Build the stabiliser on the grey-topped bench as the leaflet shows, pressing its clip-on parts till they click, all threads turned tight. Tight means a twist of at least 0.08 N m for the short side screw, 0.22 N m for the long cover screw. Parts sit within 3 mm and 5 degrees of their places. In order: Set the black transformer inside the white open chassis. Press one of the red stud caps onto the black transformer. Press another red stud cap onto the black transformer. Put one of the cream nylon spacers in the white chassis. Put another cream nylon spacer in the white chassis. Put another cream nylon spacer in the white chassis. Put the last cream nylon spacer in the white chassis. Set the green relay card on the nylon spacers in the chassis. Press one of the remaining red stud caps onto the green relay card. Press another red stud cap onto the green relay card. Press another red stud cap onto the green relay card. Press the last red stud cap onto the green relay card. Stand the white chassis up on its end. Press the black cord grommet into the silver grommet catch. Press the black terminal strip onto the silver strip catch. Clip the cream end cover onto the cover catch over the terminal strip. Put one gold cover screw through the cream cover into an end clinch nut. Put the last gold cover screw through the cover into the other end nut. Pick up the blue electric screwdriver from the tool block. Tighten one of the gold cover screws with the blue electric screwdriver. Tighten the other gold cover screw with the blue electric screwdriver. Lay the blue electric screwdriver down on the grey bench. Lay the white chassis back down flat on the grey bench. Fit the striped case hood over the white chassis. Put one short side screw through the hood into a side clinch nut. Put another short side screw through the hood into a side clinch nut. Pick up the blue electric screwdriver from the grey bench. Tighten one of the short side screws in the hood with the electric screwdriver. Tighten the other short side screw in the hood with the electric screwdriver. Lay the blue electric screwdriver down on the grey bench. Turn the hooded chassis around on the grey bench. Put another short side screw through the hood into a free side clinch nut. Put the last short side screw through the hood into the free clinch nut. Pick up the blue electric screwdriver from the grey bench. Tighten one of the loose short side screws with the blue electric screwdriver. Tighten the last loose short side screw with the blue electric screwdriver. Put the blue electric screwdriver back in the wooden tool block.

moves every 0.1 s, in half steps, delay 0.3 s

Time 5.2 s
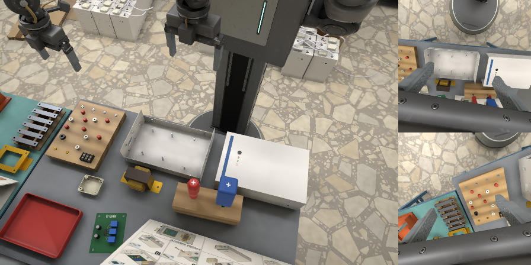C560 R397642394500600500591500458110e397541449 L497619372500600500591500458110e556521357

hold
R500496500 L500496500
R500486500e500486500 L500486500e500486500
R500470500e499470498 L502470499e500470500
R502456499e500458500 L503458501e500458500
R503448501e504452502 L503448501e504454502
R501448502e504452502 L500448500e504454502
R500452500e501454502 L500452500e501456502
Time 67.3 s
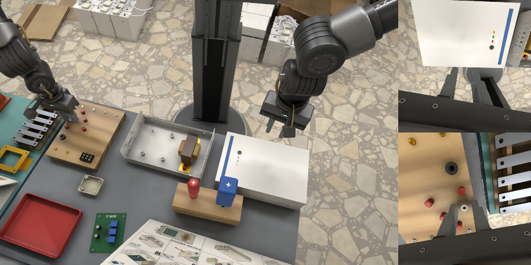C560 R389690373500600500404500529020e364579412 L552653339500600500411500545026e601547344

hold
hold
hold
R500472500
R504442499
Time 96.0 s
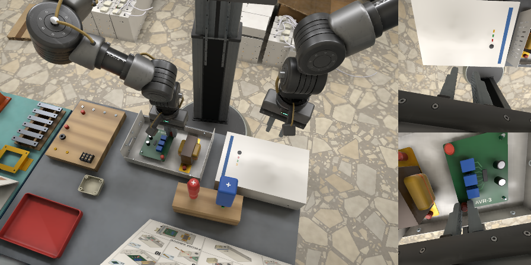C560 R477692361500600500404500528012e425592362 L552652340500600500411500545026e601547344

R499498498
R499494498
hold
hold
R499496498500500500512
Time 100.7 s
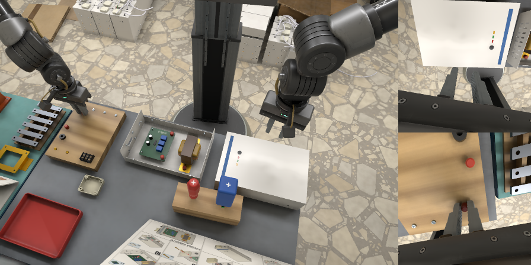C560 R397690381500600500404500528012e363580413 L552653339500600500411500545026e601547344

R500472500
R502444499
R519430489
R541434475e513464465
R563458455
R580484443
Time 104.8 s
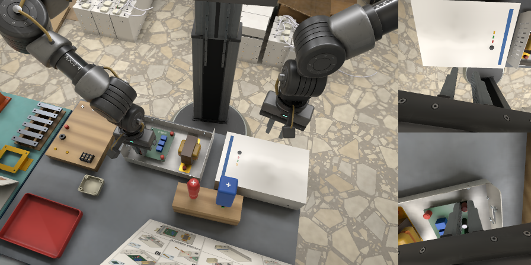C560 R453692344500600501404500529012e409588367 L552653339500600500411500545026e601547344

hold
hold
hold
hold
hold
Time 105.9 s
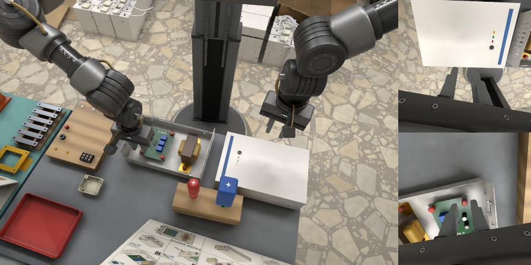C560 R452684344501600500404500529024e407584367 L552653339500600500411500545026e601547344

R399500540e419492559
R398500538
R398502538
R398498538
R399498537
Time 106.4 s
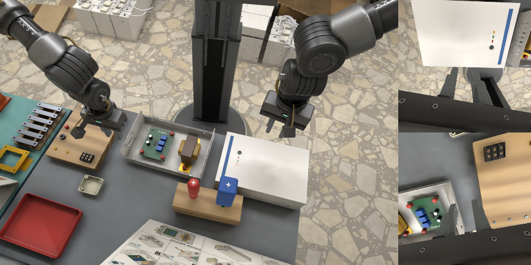C560 R431676351501600500404500529028e390575377 L552653339500600500411500545026e601547344

R398500538
R398500538
R401502536499500503500e458490567
R418512532e471496551
R435524525
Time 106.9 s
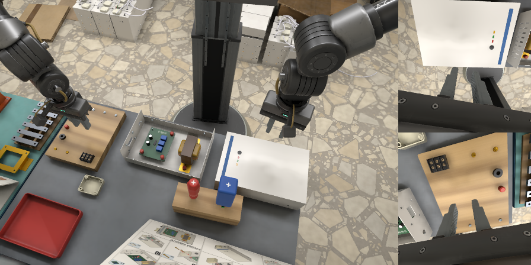C560 R404676360501600500404500529028e372573396 L552653339500600500411500545026e601547344

R460534515
R482538505
R496526501
R500510500
hold
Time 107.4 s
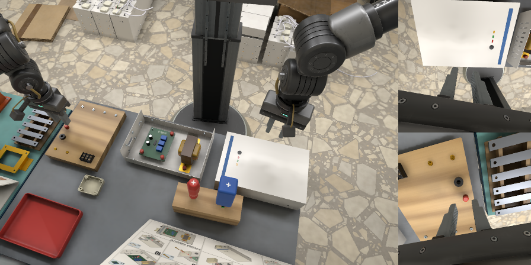C560 R387682367500600500404500529028e365574409 L552653339500600500411500545026e601547344

hold
hold
R500512500
R500524500499500498500
R500528500
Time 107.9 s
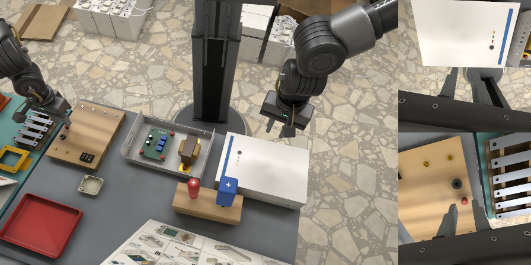C560 R386684367499600500404499529028e365575408 L552653339500600500411500545026e601547344

R502522499
hold
R500502500
R500500500
R500500500500500500472
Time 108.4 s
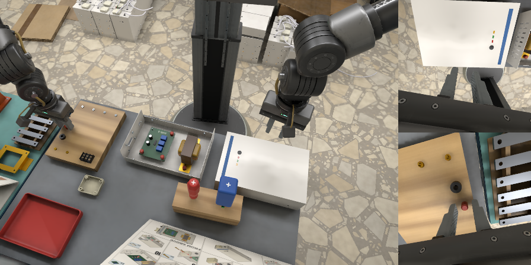C560 R387690366500600500404500529028e366578407 L552653339500600500411500545026e601547344

R500502500
hold
hold
hold
hold
hold
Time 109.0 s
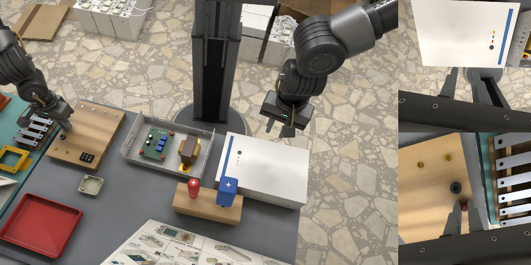C560 R386690366500600500404500529012e366579407 L552653339500600500411500545026e601547344

hold
R501470502
R506440501
R528428498
R556436501
R585460498
R605486494
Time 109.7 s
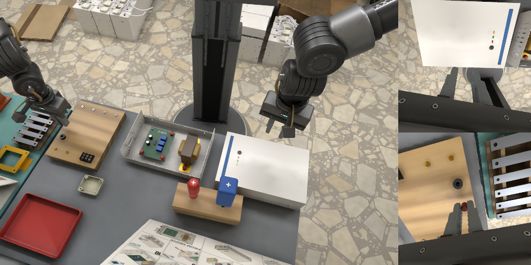C560 R387682366500600499404500529012e364576409 L552653339500600500411500545026e601547344

R613500496
R611502497
R613500499e553510425
R614500498e563504419
R613498499
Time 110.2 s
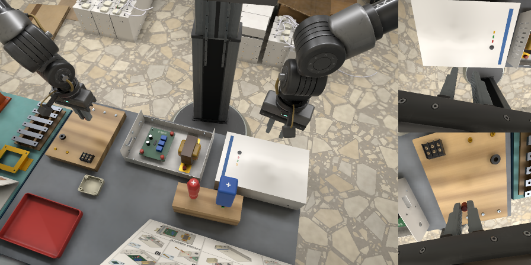C560 R412675366500600500404500529012e370573400 L552653339500600500411500545026e601547344

R614498498
R613500496
R609506497
R590528497
R567552498
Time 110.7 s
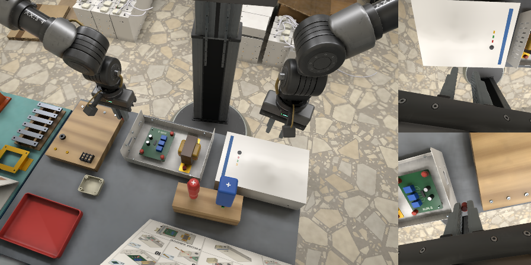C560 R442675366500600500404500529012e388576379 L552653339500600500411500545026e601547344

R536562500
R512554499e516536499
R498532501
hold
hold
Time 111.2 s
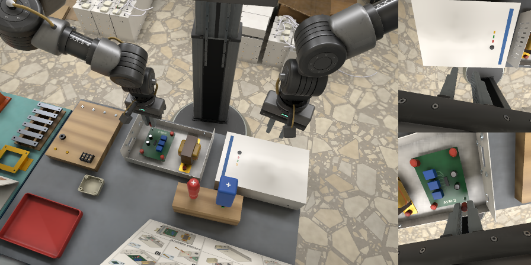C560 R460685365500600500404500529012e406586368 L552653339500600500411500545026e601547344

hold
hold
hold
R500508500
R500516500
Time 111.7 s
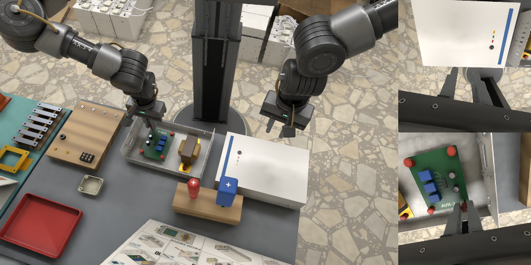C560 R460688366500600500404500529012e407588369 L552653339500600500411500545026e601547344

R500520500
R500516500
R502516499
R500516500
R500520500
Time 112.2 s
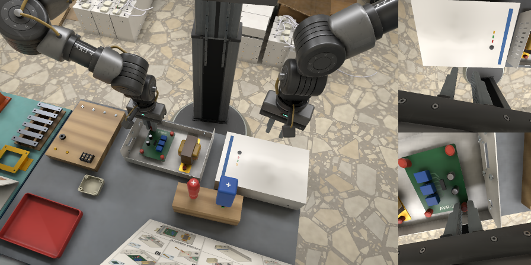C560 R459691366500600500404500529012e407590369 L552653339500600500411500545026e601547344

R500526500
hold
hold
hold
R502510499
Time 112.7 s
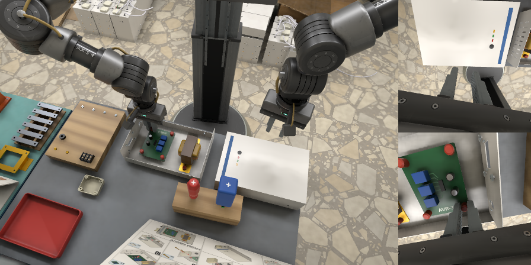C560 R459692366500600499404500529012e407592369 L552652339500600500411500545026e601547344

R502498499
R502494499
hold
hold
hold
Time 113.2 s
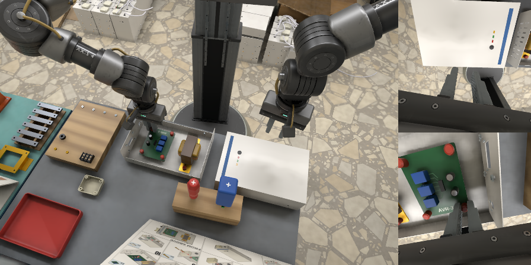C560 R459693366500600500404500529012e407592369 L552653339500600500411500545026e601547344

R502496499500500500512
R502500499
hold
hold
hold
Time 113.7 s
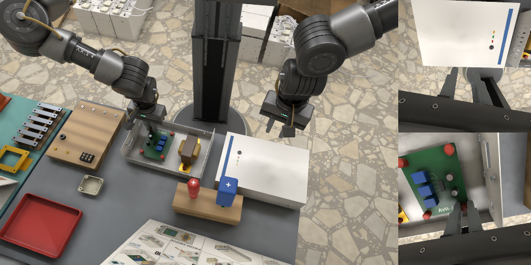C560 R459693366500600500404500529012e407592369 L552653339500600500411500545026e601547344

R498500501
hold
hold
hold
R500470500 L471506500500488500500
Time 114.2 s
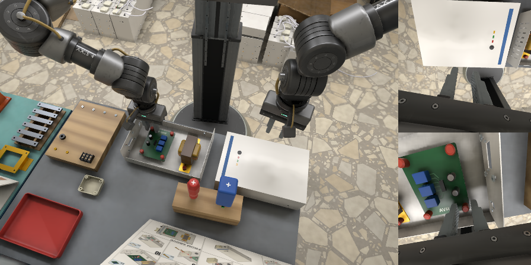C560 R460692366500600500404500529024e407592369 L552653339500600500411500545026e601547344

R499442496500500500510 L440514500500476500500
R497424471500506500500 L413520501500466500500
R496424445502512499500 L398524499500460500500
R495428421500518500500e504432488 L391526499500458500500
R496434411500520500500 L391526499497458499500
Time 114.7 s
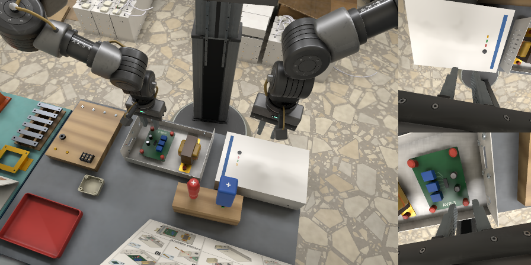C560 R460685365500600500404500529034e406588369 L544655339500600500406500535026e595549342

R497436406500522500500 L392524501498458501500e396530503
R498436405500522500500 L395526501498458501500
R495440407500520500500 L411530500500464500500
R496442408500520500500e544442483 L432536500500472500500
R497450413500520500500e546446483 L461542500498484501500
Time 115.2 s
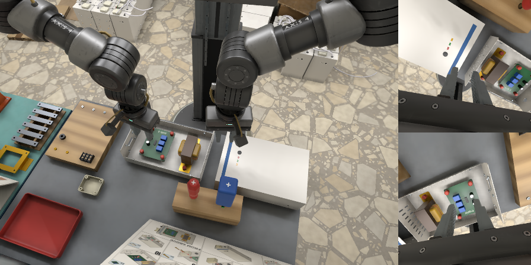C560 R459666343501600500411500545034e408572366 L515661338500600500400500497026e569557340

R501462420498516501500 L483544500498492501500
R500496447498512501500 L496528501
R499524474 L499508498
R497526492500502500500
hold
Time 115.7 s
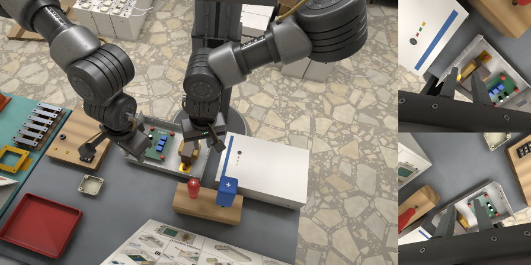C560 R459654320501600500420501560034e418561362 L502671338500600500402500479026e554568342

hold
R501500502
hold
hold
B500500496
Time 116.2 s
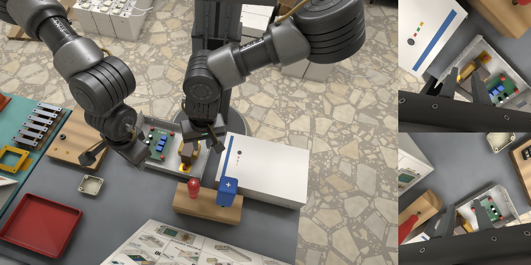C560 R458658318501600500421500561034e421564361 L502672338500600500402500479026e553569342

B499500486
B498500471
R497500502 B498500456
L495498503 B498500444
R495500503 B497500434
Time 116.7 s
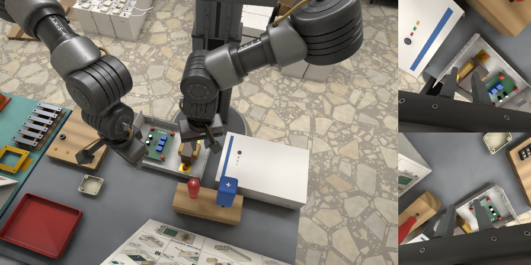C560 R455658320500600500422500563034e420564362 L500672338500600500402500481026e552569341

R497500502 L497500502 B496500429
B496500427
R501498502 B496500427
R501498502 B497500431
L500500500 B497500439
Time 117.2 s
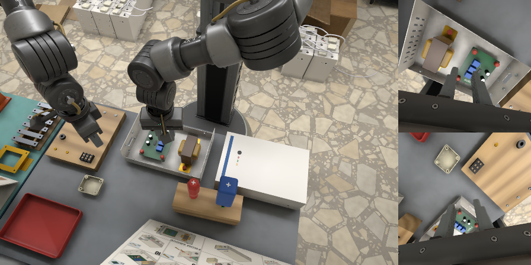C560 R424658339501600500439500579034e401564386 L472672347500600500400500504026e526569338

B497500449
R503500498 B498500462
B499500478
R507498496 L505500497
R506500494
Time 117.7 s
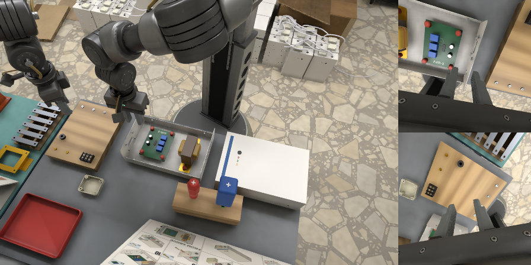C560 R400658365501600500458501591034e387564418 L448672362500600500404500526026e497569341

hold
L502500499
hold
hold
hold
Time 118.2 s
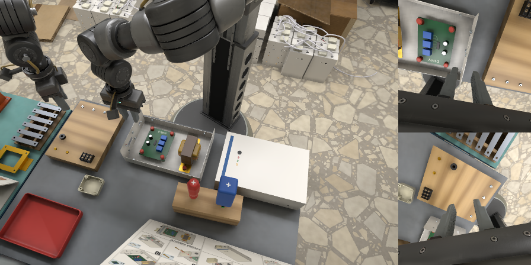C560 R399658367500600500460500592034e386564423 L447672363500600500404500529026e493569342

hold
L500520500
L500534500
L498528501
hold
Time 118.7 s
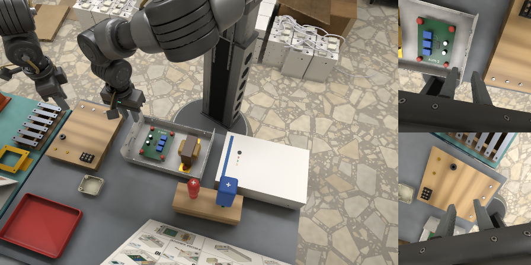C560 R399658368500600500460500592034e386564423 L447672363500600500404500529026e493569342

hold
hold
L502500499
hold
hold
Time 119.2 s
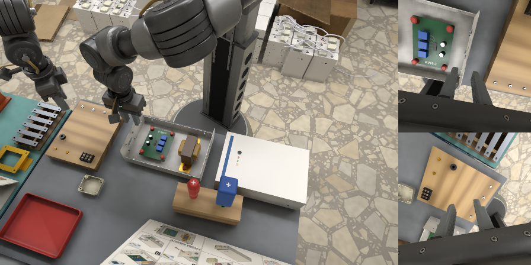C560 R398658368500600500460500592034e386564423 L446677363500600500404500529026e492573343

hold
hold
L501524502
L501546502503500501500
L501554502
L500546500500500500474
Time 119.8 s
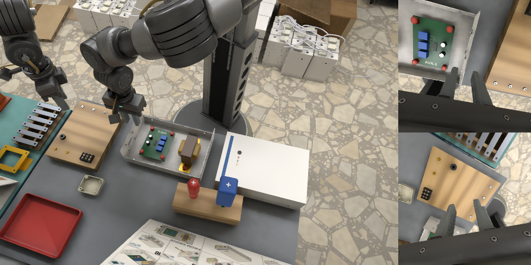C560 R398658368500600500460500592034e386564423 L446677363500600500404500529026e493573343

L501528502
hold
L500500500
hold
hold
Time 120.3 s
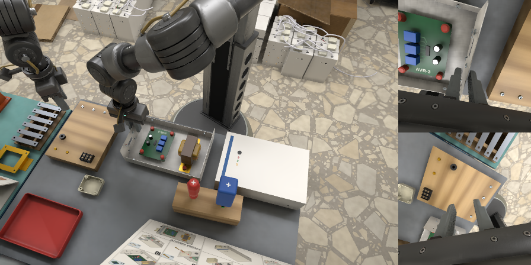C560 R398658368500600500460500592034e386564423 L446688363500600501404500529007e492581344

hold
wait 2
L502492499502500503500
L503482498504500509500
L505464497506500515500
L502448499508500523500
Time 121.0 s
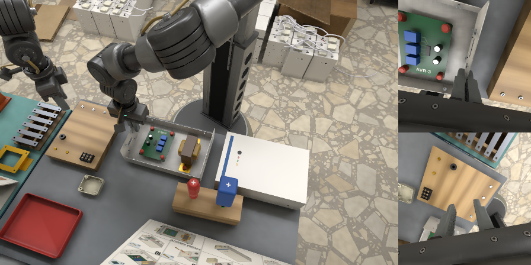C560 R399658368500600500460500592034e386564422 L447688363500600500404500529003e492581344

L489434502510500529500e556462447
L474426508512500533500e552458455
L457420515512502535500e554468459
L452422518512502535500e552476462
L454424517512502535500e550480466
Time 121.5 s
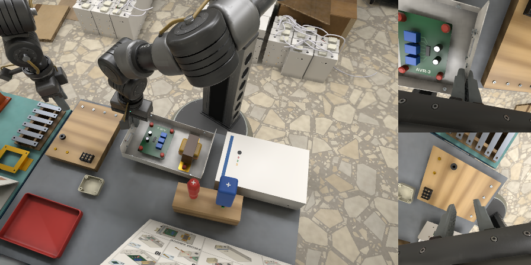C560 R399658367500600500460500592034e386564422 L447677363484599505405483528003e501576335

L463428513512502535500
L477426508514502539500
L498434501514500534500
L518430495513500537500
L537434490513502537500
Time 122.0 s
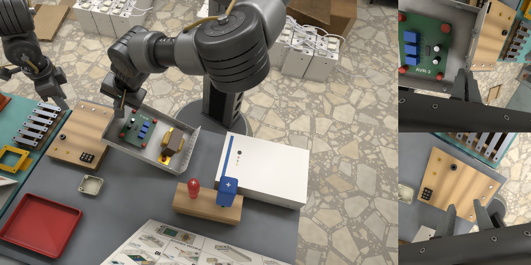C560 R398658368500600500460500592034e386564423 L438660366457589513415455526003e513570327

L552442484512502535500
L558446482514502534500e638526472
L560452481514502534500e639532484
L561458480514500534500e638538496
L563462479514500534500e635540507
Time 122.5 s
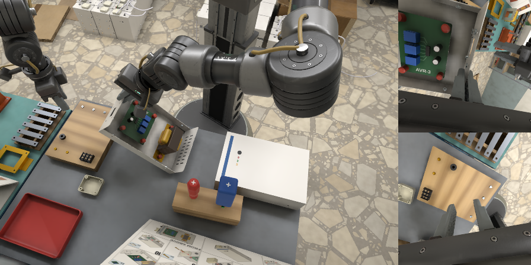C560 R398658368500600500460500592034e386564423 L446645363432571521432429520003e539573317

L566466480512500533500e632538517
L569472477512500535500e626534526
L569476477511500534500e616530533
L569482477511500534500e607528536
L569488477512500533500e592526539
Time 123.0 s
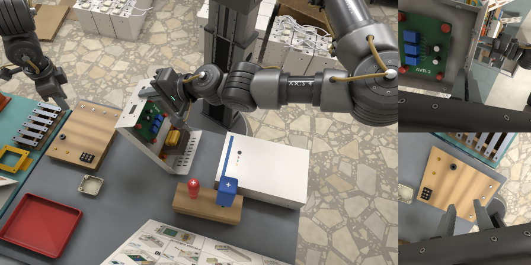C560 R399658368500600500460500592034e386564423 L463636358415546526456411513003e575582317

L568494476512498533500e575518536
L566498477512498533500e562520535
L557502481509498528500e543520529
L545504484507500522500
L531504489506500515500
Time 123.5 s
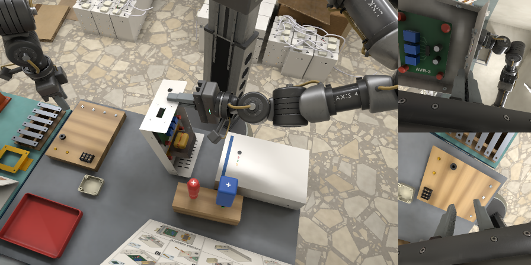C560 R399658368500600500460500592034e386564422 L482632353406516530484401505003e601588327

L519504492504500509500
hold
L499500498501498502500
hold
hold
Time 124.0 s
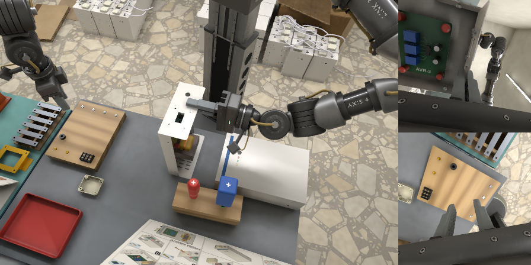C560 R399658368500600500460500592034e386564423 L492633349405501530499400500003e609591332

L499502498501500502523
L501500497
L499500498502500499500
hold
hold
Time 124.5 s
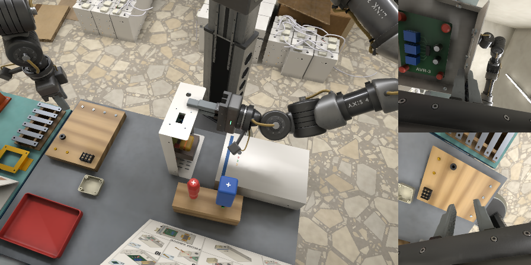C560 R399658368500600500460500592034e386564423 L493633349405500530500400500003e609591332

hold
hold
hold
hold
hold
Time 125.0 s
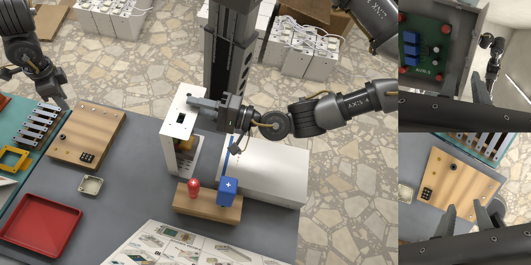C560 R399658368500600500460500592034e386564423 L492633349405500530499400499026e609591332

L500500500
hold
hold
hold
hold
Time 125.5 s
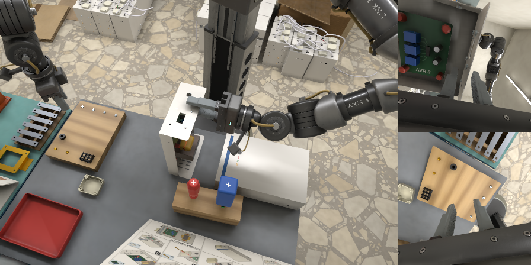C560 R399658368500600500460500592034e386564423 L492633349405501530499400499026e609591332

hold
hold
hold
hold
R483504521500506500500 L520500494
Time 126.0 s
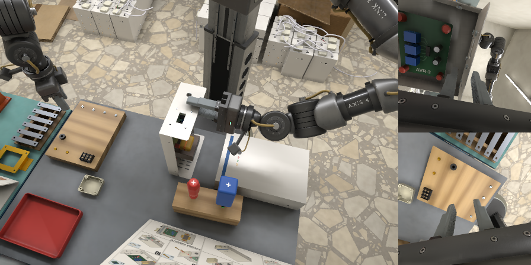C560 R399658368500600500460500592034e386564423 L492633349405501530499400499026e609591332

R464510544500514500500 L542500486
R447514565500520500500 L554500483
R439516578500524500500 L555498485
R433518584500526500500 L549498486
R433518584500526500500 L540498488
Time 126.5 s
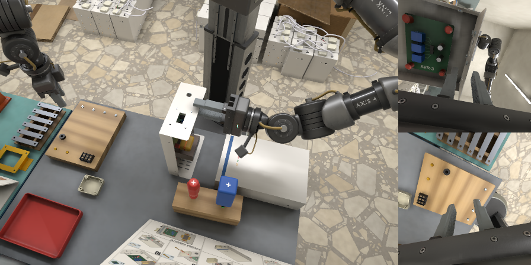C560 R394659373500600500466500594034e383565426 L498633347405500530499400499026e612590334

R434518581500526500500 L522500493
R432518582502526499500e463506578 L508500497
R432518582502526499500e471502575
R433518579501526502500
R436518580501526502500
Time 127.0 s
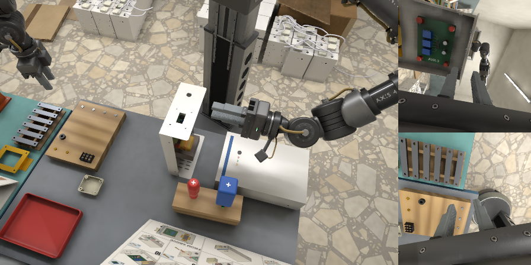C560 R376664394500600499489501599034e369568447 L508633344405501530499400499026e619585339

R437518579500524500500
R446524566500520500500
R459534550500516500500
R476540528500510500500
R489540512
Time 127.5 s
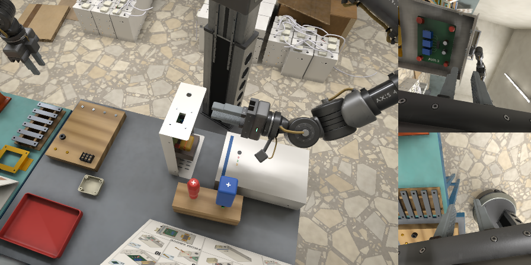C560 R358669415500600500512500599034e363570467 L508633344405501530499400499026e619585339

R497526502501502502500
R501510502
hold
hold
L500500500
